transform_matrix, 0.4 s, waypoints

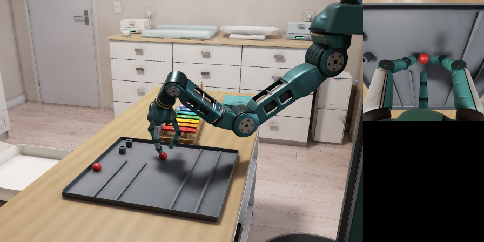R 584 206 836, -1 0 -100, -88 48 0, 39, tips 0 -28 152, 24 14 153, -24 14 153. Base. Camera 186 1297 1366, 27 -89 -35, -96 -29 0
matrix: -0.483 -0.875 -0.006 0.584 -0.875 0.483 -0.002 0.206 0.005 0.004 -1.000 0.836; gripper: 0.039; thumb: 0.000 -0.028 0.152; index: 0.024 0.014 0.153; middle: -0.024 0.014 0.153
base: 0.000 0.000 0.000

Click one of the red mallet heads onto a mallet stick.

matrix: -0.483 -0.875 0.002 0.584 -0.875 0.483 0.000 0.207 -0.001 -0.002 -1.000 0.816; index: 0.025 0.014 0.153
